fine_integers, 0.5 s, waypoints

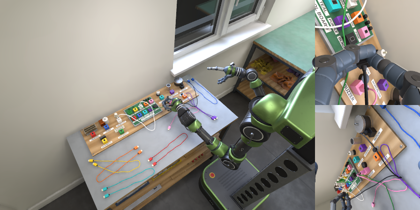R 562 -70 1024, 69 37 -62, -44 -46 -77, 126, tips 0 -75 145, 12 74 146, -12 74 146. L 607 331 955, 82 19 -55, 56 -49 67, 0, tips 0 7 144, 12 1 143, -12 -18 148. Base. Camera -48 812 1995, 51 -33 -79, -56 -83 -2
56234,-6972,102444,-21112,9865,-6715,12610,0,-7530,14527,1152,7384,14640,-1152,7414,14645,60703,33069,95481,21020,13664,12736,0,0,678,14423,1152,116,14254,-1151,-1763,14771,0,0,0

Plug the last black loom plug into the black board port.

56231,-6958,102444,-21107,9865,-6710,12610,0,-7511,14512,1151,7377,14647,-1152,7361,14660,64450,34195,95063,22861,13942,7595,0,0,-1016,13534,1151,927,13757,-1152,1143,13270,0,5,4
